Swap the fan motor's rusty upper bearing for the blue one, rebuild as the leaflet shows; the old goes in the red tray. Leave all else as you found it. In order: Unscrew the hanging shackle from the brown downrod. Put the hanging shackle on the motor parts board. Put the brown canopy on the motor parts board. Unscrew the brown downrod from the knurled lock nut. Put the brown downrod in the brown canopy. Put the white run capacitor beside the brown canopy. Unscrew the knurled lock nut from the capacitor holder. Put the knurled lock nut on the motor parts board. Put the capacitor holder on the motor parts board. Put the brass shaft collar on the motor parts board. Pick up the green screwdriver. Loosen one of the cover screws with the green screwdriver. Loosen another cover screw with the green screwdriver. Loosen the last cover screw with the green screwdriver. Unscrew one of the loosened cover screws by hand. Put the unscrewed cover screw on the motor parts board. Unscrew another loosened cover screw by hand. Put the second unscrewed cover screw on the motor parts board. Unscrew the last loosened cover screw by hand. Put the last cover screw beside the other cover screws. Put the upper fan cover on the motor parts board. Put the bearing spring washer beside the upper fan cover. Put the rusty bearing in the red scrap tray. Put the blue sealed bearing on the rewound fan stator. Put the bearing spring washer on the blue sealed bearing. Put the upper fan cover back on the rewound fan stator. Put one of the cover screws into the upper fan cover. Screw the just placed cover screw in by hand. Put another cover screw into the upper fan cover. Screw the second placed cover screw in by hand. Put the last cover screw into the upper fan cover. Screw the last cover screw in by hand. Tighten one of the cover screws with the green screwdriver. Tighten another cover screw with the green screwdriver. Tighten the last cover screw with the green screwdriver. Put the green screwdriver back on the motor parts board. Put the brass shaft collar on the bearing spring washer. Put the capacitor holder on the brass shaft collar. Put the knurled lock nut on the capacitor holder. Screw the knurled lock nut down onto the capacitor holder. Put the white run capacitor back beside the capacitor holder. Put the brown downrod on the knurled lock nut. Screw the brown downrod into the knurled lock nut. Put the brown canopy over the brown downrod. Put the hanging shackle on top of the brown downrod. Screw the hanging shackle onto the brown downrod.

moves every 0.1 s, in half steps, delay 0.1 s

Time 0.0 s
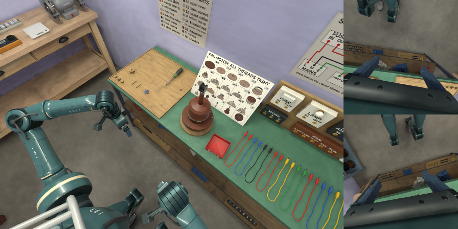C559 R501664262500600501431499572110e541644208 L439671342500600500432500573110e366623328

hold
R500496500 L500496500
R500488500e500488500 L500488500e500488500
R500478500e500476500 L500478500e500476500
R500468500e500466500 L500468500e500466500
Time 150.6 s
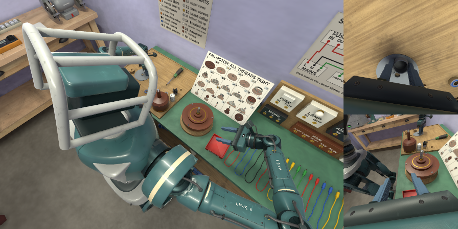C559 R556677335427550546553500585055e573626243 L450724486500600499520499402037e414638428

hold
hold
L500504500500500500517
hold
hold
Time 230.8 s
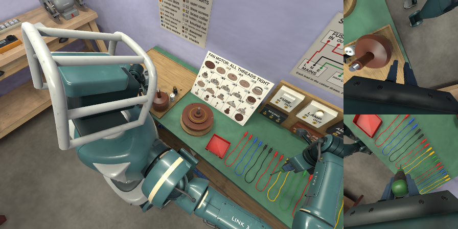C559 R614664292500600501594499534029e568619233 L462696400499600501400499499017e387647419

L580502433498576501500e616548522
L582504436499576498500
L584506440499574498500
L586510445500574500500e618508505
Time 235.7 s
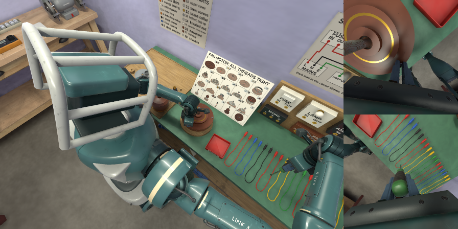C559 R614664292500600501594500534029e568619233 L522709365499600500511500401007e459666403

L496502502501388502500e499498503
L496502502501388502500e499502498
L496502502501388502500e499502498
L496502502501388502500e501498502
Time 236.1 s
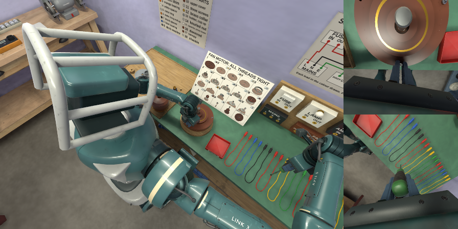C559 R614664292500600501594499534029e568619233 L522709365499600499575500433007e459667403

L498502501501388502500e502500499
L498502501501388502500e503496501
L498502501501386502500
L498502501501396502500
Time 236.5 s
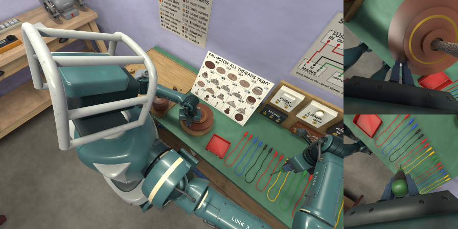C559 R614664292500600501594499534029e568619233 L522709365500600500598500521007e459667403

L498502501501434502500
L498502501501476502500
hold
hold
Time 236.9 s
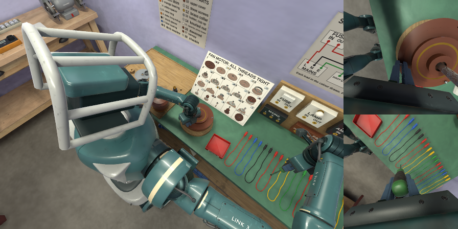C559 R614664292500600501594499534029e568619233 L522709365499600500588501548007e458669401

L498502501500546500509
L498502501500592500500
L498502501500614500500
L502500499498612501500
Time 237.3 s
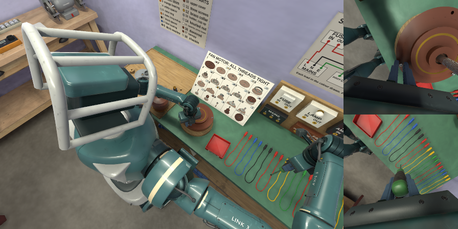C559 R614664292500600501594499534029e568619233 L522709365499600500600501508016e459665404

L502500499498614501500
L500500500500612500500
L497500499499612498500
L499500498499614498500
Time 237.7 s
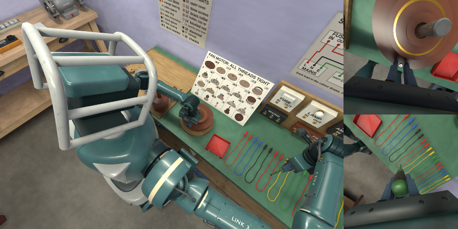C559 R614664292500600501594500534029e568619233 L522709365499600500564501424016e461658407

L500500500500612500500
L500498500498612501500
L500500500498612501500
L501500502499612498500
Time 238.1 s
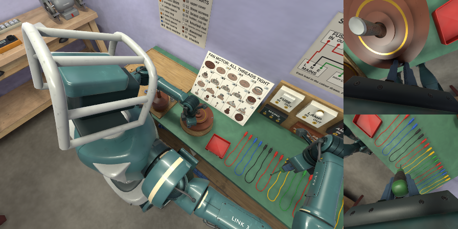C559 R614664292500600501594500534029e568619233 L522709365499600500497500400016e462652409

L500500500499614498500
L500500500500612500500
L500500500498612501500
L500498500498614501500
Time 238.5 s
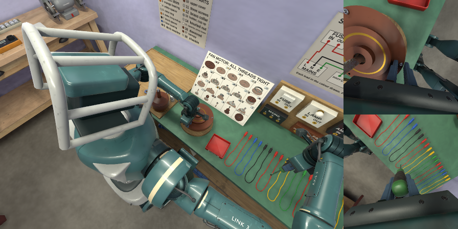C559 R614664292500600501594499534029e568619233 L522709365499600500424500435016e464647411

L500500500500614500500
L500500500499612498500
L500500500497612499500
L500500500500612500500
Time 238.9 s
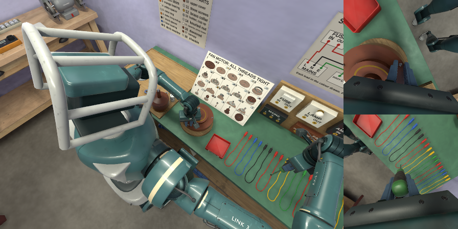C559 R614664292500600501594500534029e568619233 L522709365500600500403500523016e465643411

L500500500500612500500
L500500500500612500500
L500500500500614500500
L500500500500612500500
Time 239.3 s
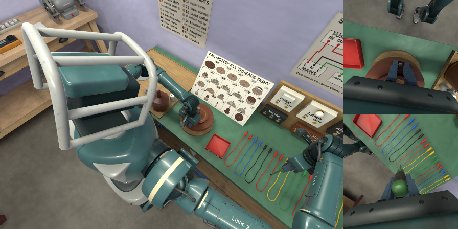C559 R614664292500600501594500534029e568619233 L522709365500600501452499588016e466639411

L500498500498612501500
L500500500498598501490
L500500500500520500500
L500500500500438500500
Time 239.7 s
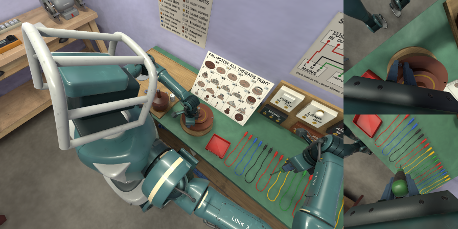C559 R614664292500600501594499534029e568619233 L522709364499600500506500600008e467637411

L501500502500396500500
L499500503502386499500
L499500503503386501497
L499500503501386502500
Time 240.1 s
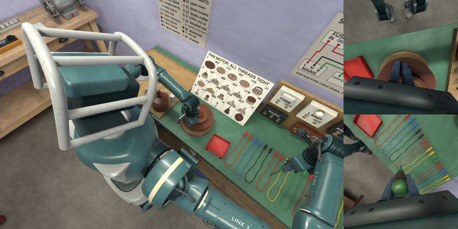C559 R614664292500600501594500534029e568619233 L522709364500600500432500574008e466640411

L499500503500388500500e493524499
L499500503500388500500
L499500503501388502500
L499500503501388502500
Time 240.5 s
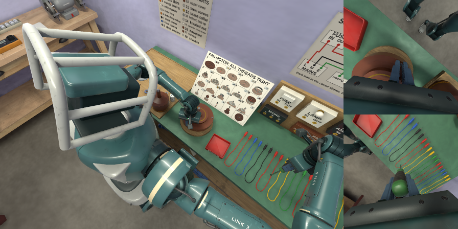C559 R614664292500600501594500534029e568619233 L522709364499600499400499500007e465644411

L497500504503386501500
L497500504503386501500
L497500504501388502500
L497500504501388502500
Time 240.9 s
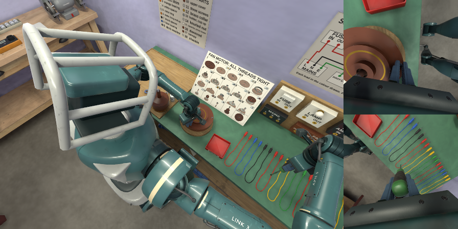C559 R614664292500600501594500534029e568619233 L523709364500600500426500433007e464648410

L496500502501388502500
L496500502501388502500
L496500502501386502500
L496500502501388502500
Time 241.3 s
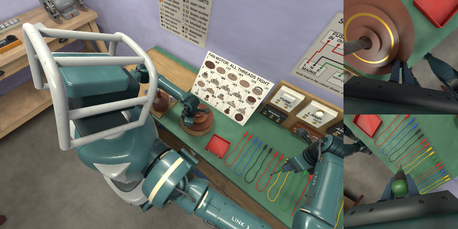C559 R614664292500600501594500534029e568619233 L523709364500600500511500401007e462653409

L496500502501388502500
L496500502501388502500
L498500501501388502500
L498500501501386502500
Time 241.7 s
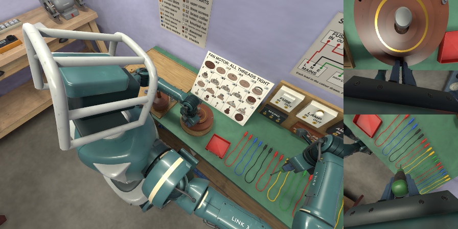C559 R614664292500600501594500534029e568619233 L522709365500600500581500441007e461658408

L498500501501386502500e492534481
L498500501501386502500
L498500501501388502500
L498500501501404502509
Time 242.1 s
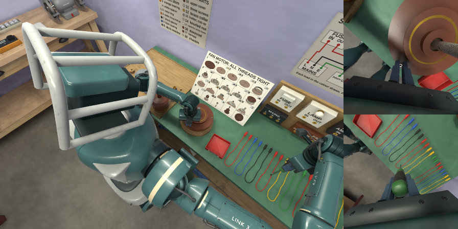C559 R614664292500600501594500534029e568619233 L522709365499600500598501520007e459665404

L500500500500480500500
L501500497500564500500
L500500500500604500500
L500500500498612501500
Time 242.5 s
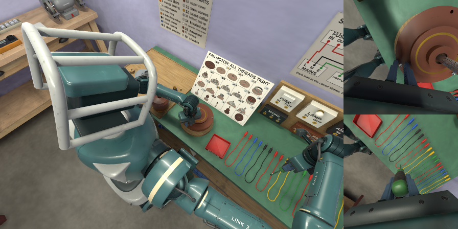C559 R614664292500600501594500534029e568619233 L522709365499600500600501507016e460663405

L500500500498612501500
L500500500500610500500
L500500500499612498500
L500500500499612498500
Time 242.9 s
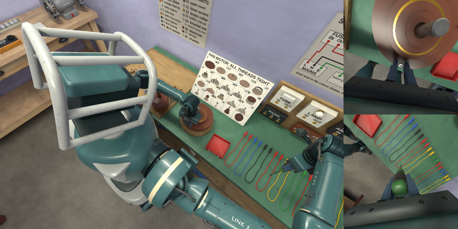C559 R614664292500600501594500534029e568619233 L522709365499600500572501431016e461657408

L498500501500612500500
L497500499500612500500
L499498498498612501500
L500498500498612501500
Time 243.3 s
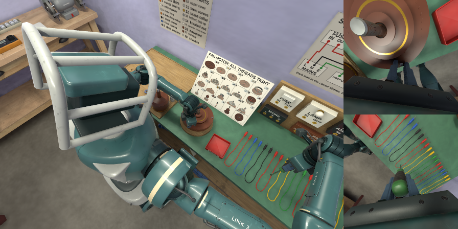C559 R614664292500600501594500534029e568619233 L522709365499600501497500400016e463651410

L502500499499612498500
L500500500499612498500
L501500502500612500500
L500500500498612501500
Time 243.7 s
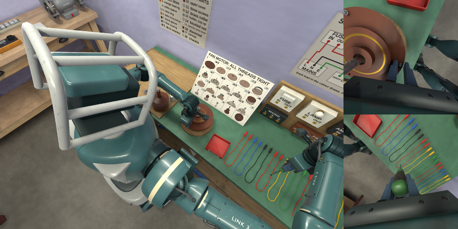C559 R614664292500600501594499534029e568619233 L522709365500600500424500435016e464646411

L500500500498614501500
L500500500500612500500
L500500500500610500500
L499500498499614498500
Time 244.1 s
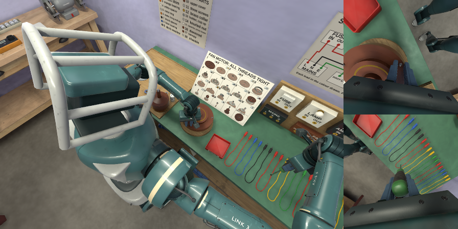C559 R614664292500600501594500534029e568619233 L522709365499600501401499513016e465642411

L500500500499614498500
L500498500500614500500e503490501
L500498500500612500500
L500500500498612501500
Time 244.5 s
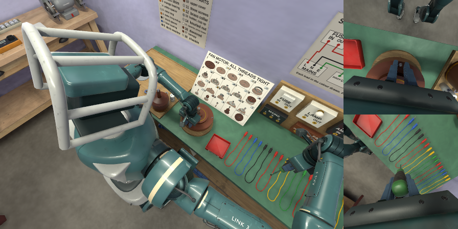C559 R614664292500600501594500534029e568619233 L522709364500600500444500583016e466639412

L500500500500612500500
L500500500500604500500
L500500500500566500500
hold
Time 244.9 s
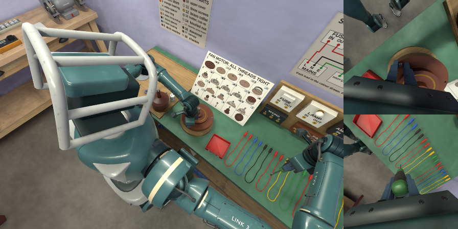C559 R614664292500600501594499534029e568619233 L522709364499600500517500599016e467636412

L500500500500504500500
hold
hold
L500500500500452500490
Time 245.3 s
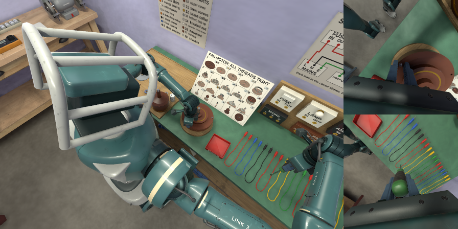C559 R614664292500600501594499534029e568619233 L522709364500600500522500598016e467636412

L500500500500406500500
L500500500500388500500
L499500503501388502500
L499500503501388502497
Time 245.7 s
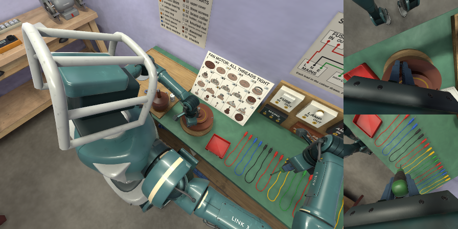C559 R614664292500600501594500534029e568619233 L522709364500600500459500591008e466639411

L499500503500386500500
L499500503502386499500
L499500503503388501500
L499500503501390502500
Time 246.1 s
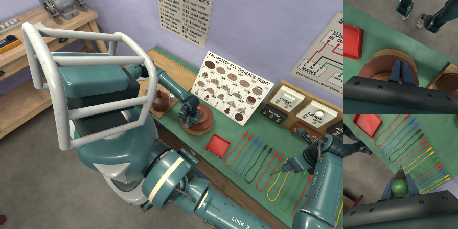C559 R614664292500600501594500534029e568619233 L522709364500600500405500530008e465642411

L499500503501388502500
L499500503501386502500
L499500503503388501500
L498500501502388499500
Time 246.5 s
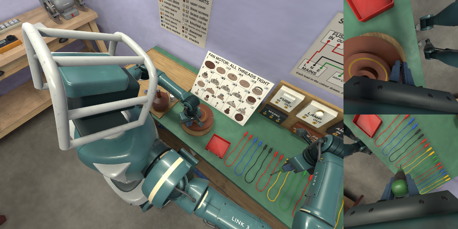C559 R614664292500600501594500534029e568619233 L523709364499600500419499441008e464646411

L498500501500388500500
L498500501500388500500
L498500501501388502500
L498500501501388502500
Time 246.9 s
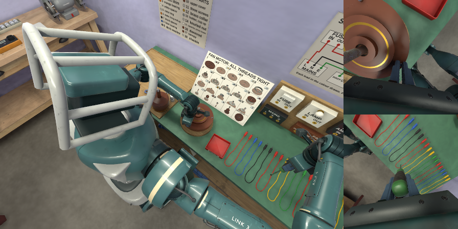C559 R614664292500600501594500534029e568619233 L523709364500600500479500402008e463651410

L498500501501386502500
L498500501501388502500
L498500501501386502500e492532489
L498500501500388500500
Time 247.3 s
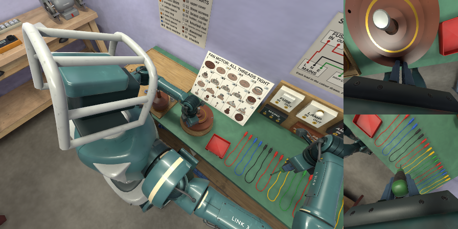C559 R614664292500600501594500534029e568619233 L522709365499600500559500419007e461657408

L498500501500388500500
L498500501501388502500
L498500501501388502500
L498500501501388502500
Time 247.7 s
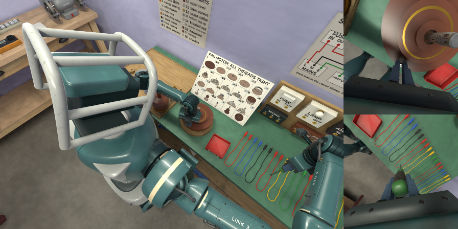C559 R614664292500600501594500534029e568619233 L522709365499600500600501500007e460663405

L498500501501404502509
L500500500501480502500
L499500498500564500500
L501500497499606498500
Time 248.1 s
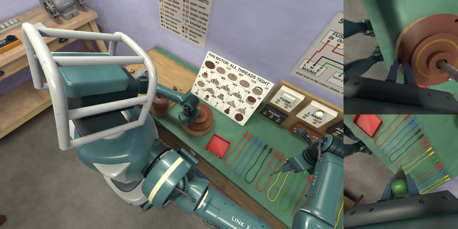C559 R614664292500600501594499534029e568619233 L522709365499600500598501518016e459664404

L500500500499614498500
L500500500500614500500
L500500500500614500500
L500500500498612501500
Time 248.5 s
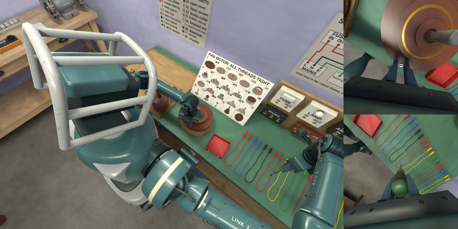C559 R614664292500600501594499534029e568619233 L522709365499600500585501447016e461658408

L500500500498612501500
L500500500499614498500
L500500500499612498500
L500500500500610500500
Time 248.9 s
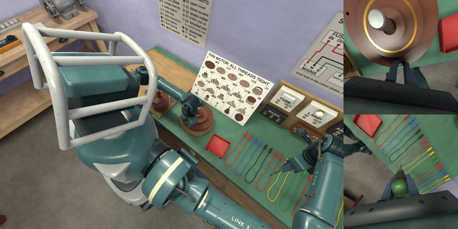C559 R614664292500600501594500534029e568619233 L522709365499600500517500401016e462652410

L500498500500610500500
L500498500500612500500
L500500500498614501500
L500500500498614501500
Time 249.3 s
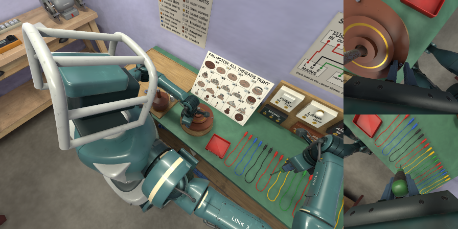C559 R614664292500600501594499534029e568619233 L522709364499600500430500428016e464647411

L500500500499610498500
L500500500499612498500
L500500500498612501500
L500500500500610500500
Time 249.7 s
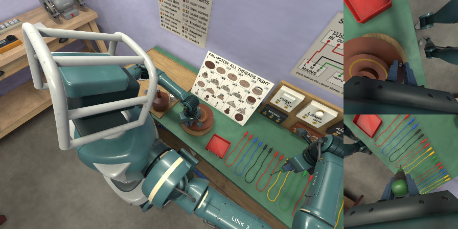C559 R614664292500600501594499534029e568619233 L522709364500600500400500493016e465642411

L500500500500612500500
L500500500500614500500
L500500500498614501500
L500500500498612501500
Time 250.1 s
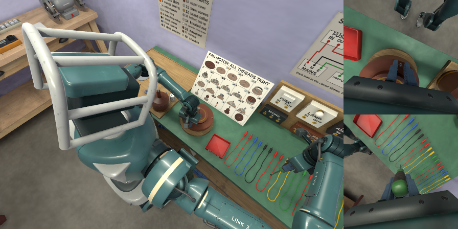C559 R614664292500600501594500534029e568619233 L522709364500600500428499569016e466639411

L500500500499612498500
L500498500499610498500
L498498501500598500490
L500500500500520500500
